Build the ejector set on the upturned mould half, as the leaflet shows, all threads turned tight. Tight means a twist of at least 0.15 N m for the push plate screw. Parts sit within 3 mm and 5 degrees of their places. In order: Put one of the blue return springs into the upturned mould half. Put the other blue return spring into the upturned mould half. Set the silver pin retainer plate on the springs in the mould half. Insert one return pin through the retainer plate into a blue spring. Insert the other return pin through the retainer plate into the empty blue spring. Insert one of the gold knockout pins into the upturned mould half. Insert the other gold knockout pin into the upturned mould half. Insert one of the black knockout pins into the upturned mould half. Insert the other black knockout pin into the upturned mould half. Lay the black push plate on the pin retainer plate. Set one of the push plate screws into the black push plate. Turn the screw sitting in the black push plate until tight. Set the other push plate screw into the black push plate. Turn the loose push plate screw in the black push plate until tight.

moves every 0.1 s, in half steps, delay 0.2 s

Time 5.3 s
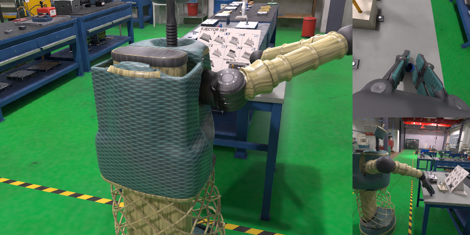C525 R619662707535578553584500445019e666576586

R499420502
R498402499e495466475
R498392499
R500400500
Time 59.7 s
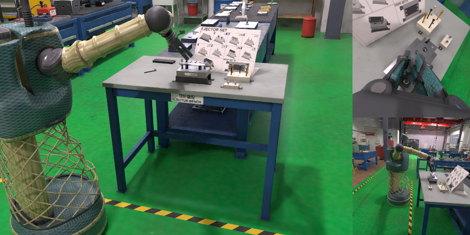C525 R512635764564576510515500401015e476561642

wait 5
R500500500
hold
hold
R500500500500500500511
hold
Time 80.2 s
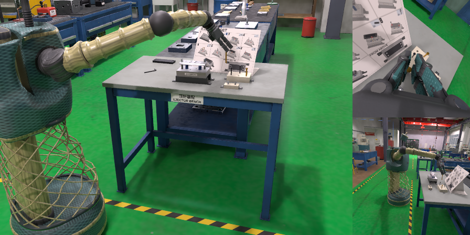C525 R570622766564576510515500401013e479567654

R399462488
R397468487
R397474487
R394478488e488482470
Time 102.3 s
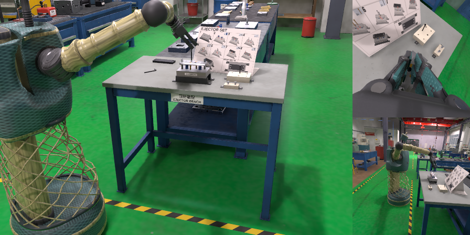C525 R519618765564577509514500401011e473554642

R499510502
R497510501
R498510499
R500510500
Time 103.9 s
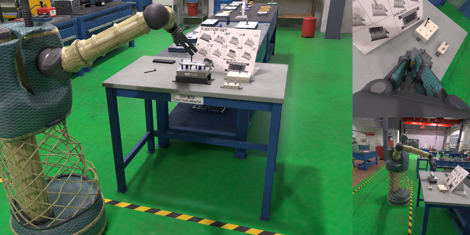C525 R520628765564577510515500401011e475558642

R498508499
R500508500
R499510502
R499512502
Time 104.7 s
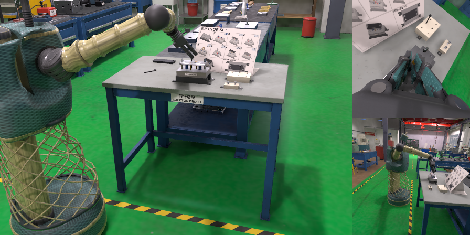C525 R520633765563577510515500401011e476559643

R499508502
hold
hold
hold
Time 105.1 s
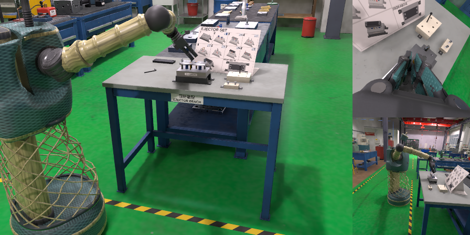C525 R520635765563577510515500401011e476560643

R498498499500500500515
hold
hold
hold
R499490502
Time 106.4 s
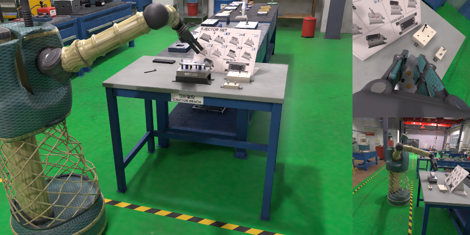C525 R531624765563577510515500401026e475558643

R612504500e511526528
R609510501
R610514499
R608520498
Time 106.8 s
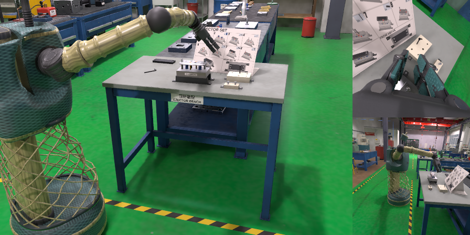C525 R555623765563577510515500401026e477563648

R606528497
R601540499
R592554499
R569562501
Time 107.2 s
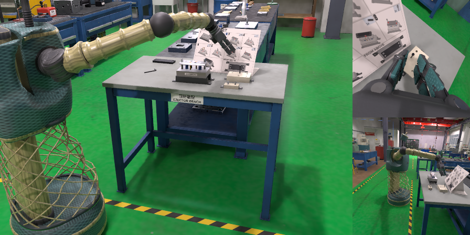C525 R579628765562577510515500401026e480571657

R538562499
R513554500
R502542501
R499526502
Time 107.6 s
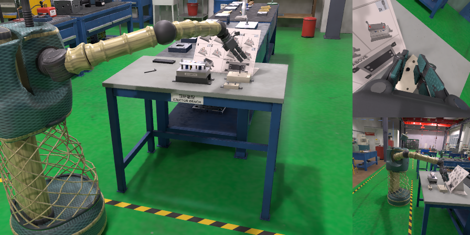C525 R594640764563577510515500401026e482581667

R497512501
hold
hold
hold
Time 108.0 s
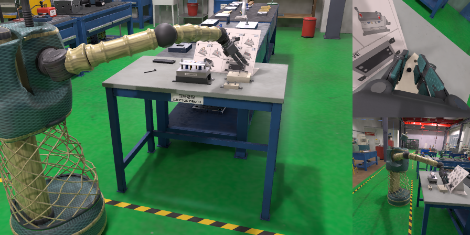C525 R595647765563577510515500401026e483584667

R499500502498500499474
hold
hold
R498498499
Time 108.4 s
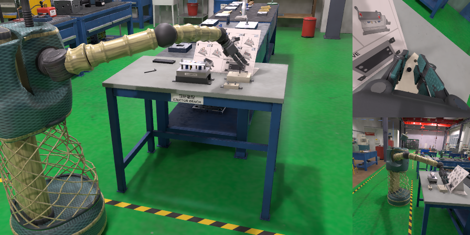C525 R595647765563577510515500401023e483584667

hold
hold
hold
R499484502
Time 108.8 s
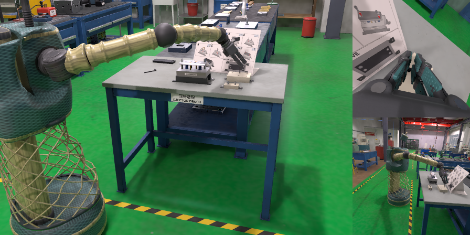C525 R595647765563577509515500401011e483584667

R499470502
R497458501
R496454500
R489442499
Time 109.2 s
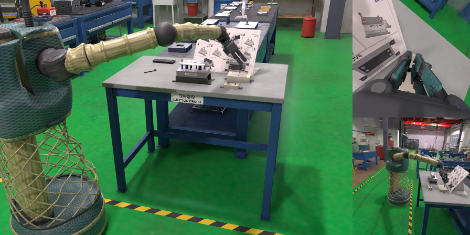C525 R594642765563577509515499401011e482582667

R475434496
R449426495
R426426492
R411434491
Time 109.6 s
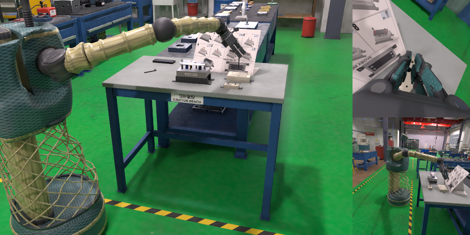C525 R589629764564576510515500401011e481574662

R404446490
R401456489
R396460489501502503500
R394464490e487472449
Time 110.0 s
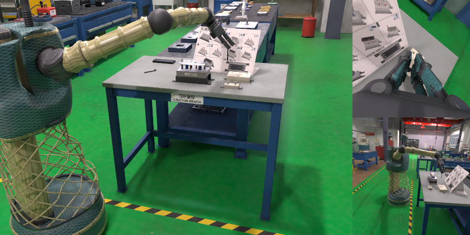C525 R572617762564576510515500401011e478565652

R394468490499500502500
R394474490
R394478490
R395488490
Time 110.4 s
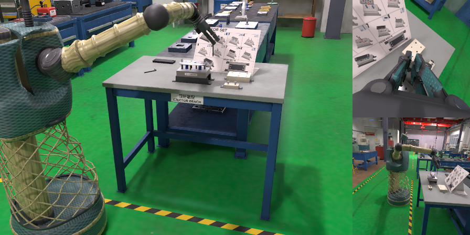C525 R549610759564576510515500401011e475558641

R403502492
R431522495
R462540497
R485544499
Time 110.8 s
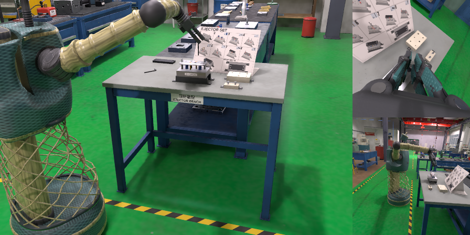C525 R528608757564576510515500401011e472554633

R496538500
R500522500
hold
hold
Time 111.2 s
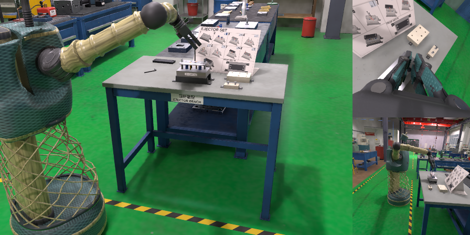C525 R525617757564576509515500401011e473556633

R497498501
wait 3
R500500500
R499504502
R499508502
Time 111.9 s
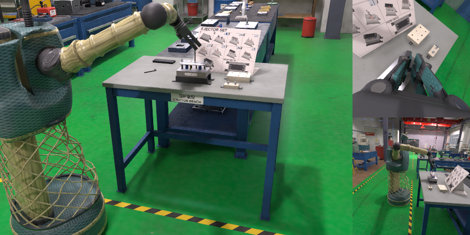C525 R525617757564577510515500401011e473556633

R499508502
R498508499
R498510499
R500512500
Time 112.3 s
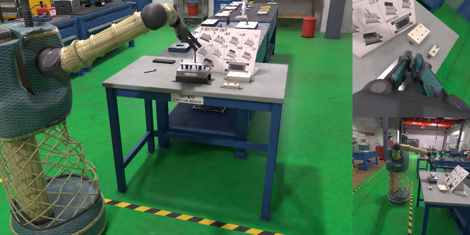C525 R525619757564577510515500401011e473556633

R499510502
R497510501
R498510499
R500510500
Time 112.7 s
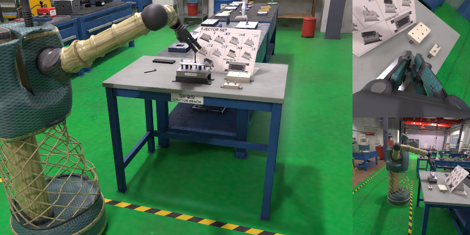C525 R525621757564577510515500401011e474557634

R500510500
R499512502
R499512502
R500510500
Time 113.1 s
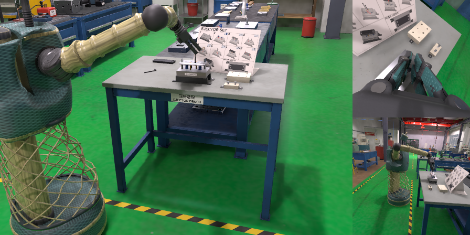C525 R525624757564577510515500401011e474558634

R498510499
R498510499
R500510500
R500510500
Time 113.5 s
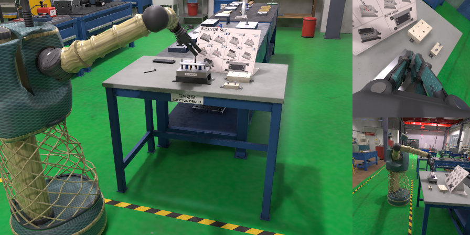C525 R525626757564577510515500401011e475559634

R499510502e504510500
R499510502
R500510500
R498510499
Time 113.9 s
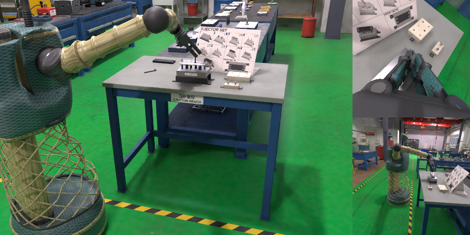C525 R525629757564577510515500401011e475560634

R498510499
R499512502
R499510502
R497510501
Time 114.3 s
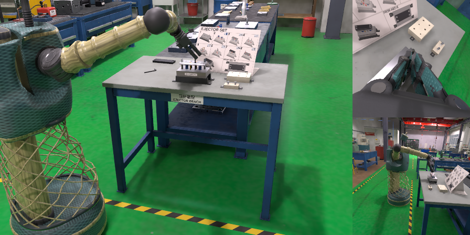C525 R525631757564576510515500401011e476561634

R498510499
R500510500
R500510500
R497508501
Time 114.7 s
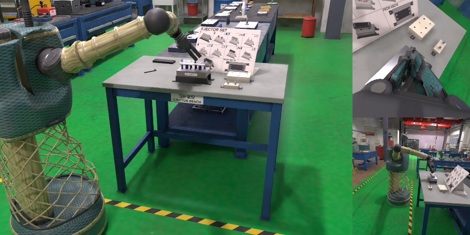C525 R525634757564576510515500401011e476562635

hold
hold
hold
R500498500500500500540
R500498500500500500540
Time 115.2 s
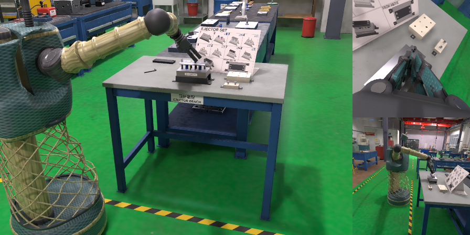C525 R525635757564576510515500401011e476562635

R500500500500500500540
R497500501500500500540
R497500501500500500537
hold
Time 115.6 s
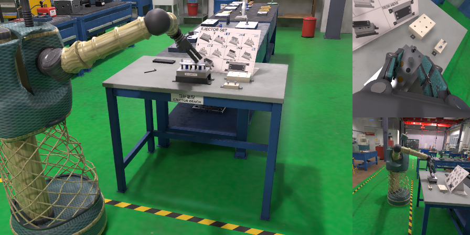C525 R525635757564577510515500401054e476563635

R500498500
hold
R500490500
R499474502
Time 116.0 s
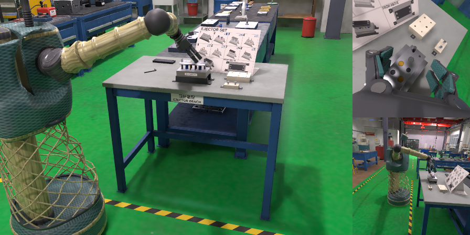C525 R525635757564577510515500401091e476563635

R494462508
R488460519500502500500
R479468543500504500500
R466482573500506500500
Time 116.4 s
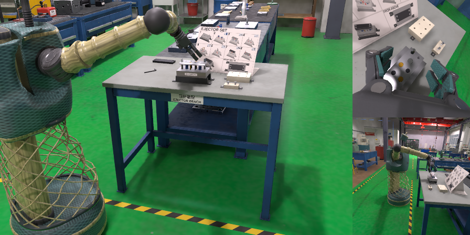C525 R525631757564577510515500401091e476561635

R454496598498510499500
R449504611499514497500
R446510614501516498500
R446514614501516498500e479502637
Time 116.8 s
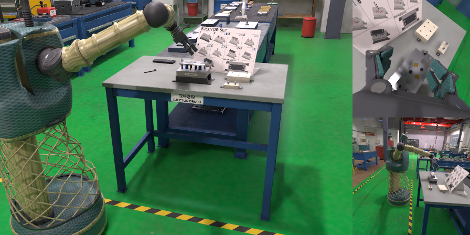C525 R517627774564577505509500400091e473554658

R446518614501518498500e474510639
R445520616499518497500e466514640
R443520615499518497500
R445522611502516496500
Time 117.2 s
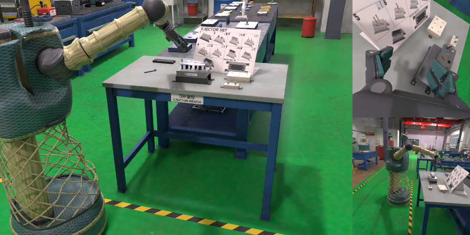C525 R505630799565576497495500400091e467556689

R447524612502516496500
R447526612501516498500
R447528612499516497500
R447530612499518497500
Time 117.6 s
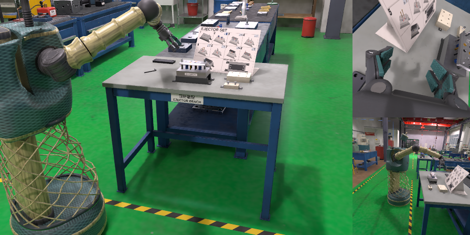C525 R493635824565575488482500402091e456563718

R448532610502516496500
R448536610502516496500
R452538601499514497500
R458540589499508497500
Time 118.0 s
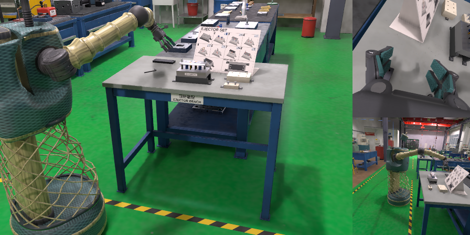C525 R483641845564574480470500405091e442573739

R471538564502504496500
R484532537
R496520516
R500508504
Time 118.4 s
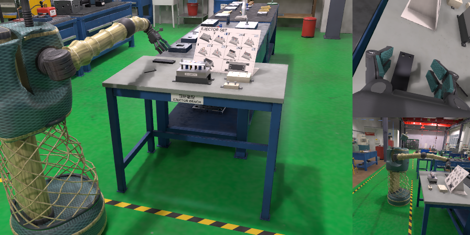C525 R473650864562574474462499408091e421593761

hold
R500498500
hold
hold
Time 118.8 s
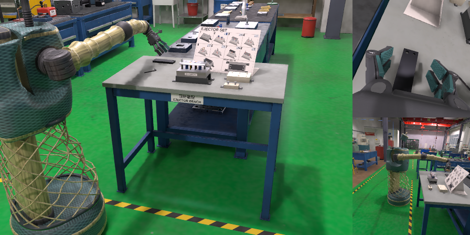C525 R473653866563574475462500407091e418596763

hold
hold
R500516500500500500482
R499532502
R499548502
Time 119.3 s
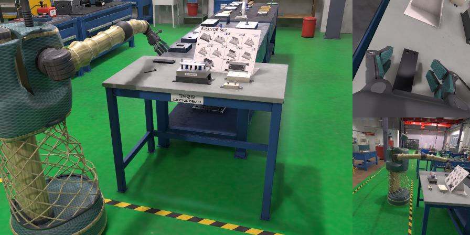C525 R473653866563573475462500407091e418596763

R500552500
R500544500
R500530500
R500514500
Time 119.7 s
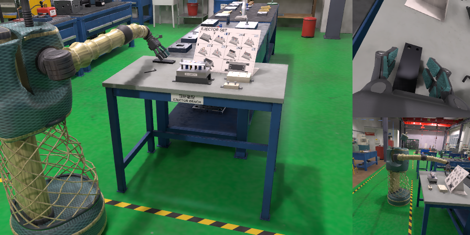C525 R473663866563573475462500407073e417601764

hold
hold
R498500499500500500460
R498500499500500500460
R500498500500500500460
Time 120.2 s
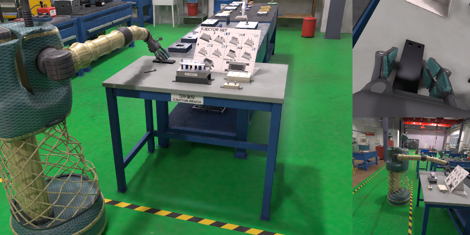C525 R473666866563573475462500407073e417604764

R502498501500500500460
R502498501500500500490
R500498500500500500490
R500498500500500500490
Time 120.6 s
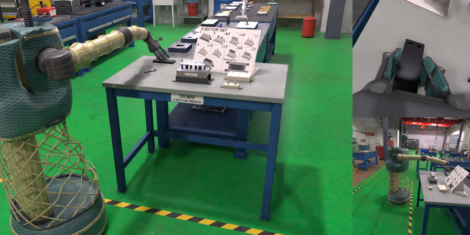C525 R473666867563574475462500407056e417604764

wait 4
R501480498
R501460494
R507432472
R510410449
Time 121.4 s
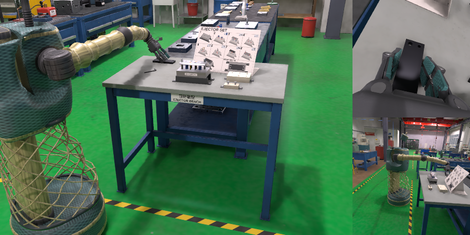C525 R473666867563574475463500407056e417604764

R519408420500498500500
R525418401
R528428389
R528434385499500502500
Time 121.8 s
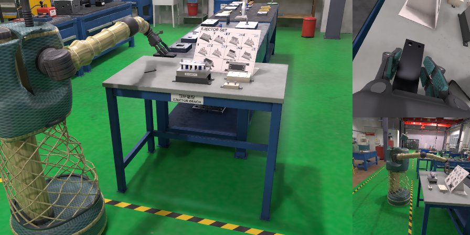C525 R475651856564573475464500407056e431585753

R526442384
R528448380499500502500
R529454378
R530456376499500502500
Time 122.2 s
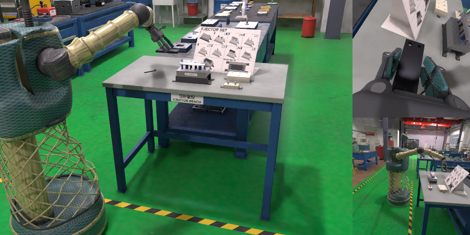C525 R482637829564573476465500406056e452563723

R530460376
R528464376500500500500
R528468376500498500500
R528470376
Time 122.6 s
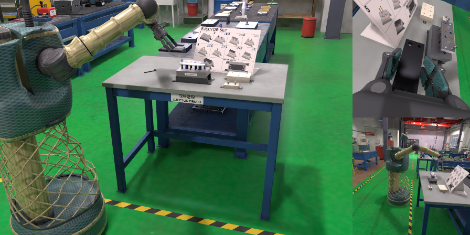C525 R490629802564573477466500406056e462553697

R529474374
R529480374499500502500e526494370
R529484374
R530488376500500500500
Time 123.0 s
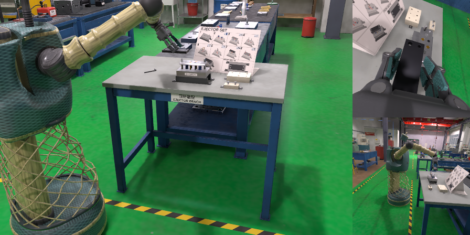C525 R496625779564573478467500405056e467548676

R526494385
R519500402500500500500
R513506433
R509508460
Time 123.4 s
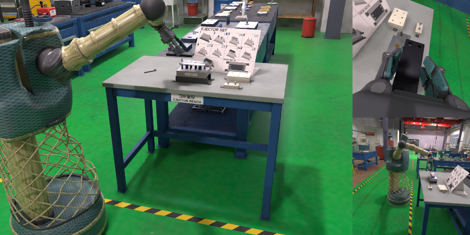C525 R503624752564574479468500405056e471550649

R502502483
hold
hold
hold
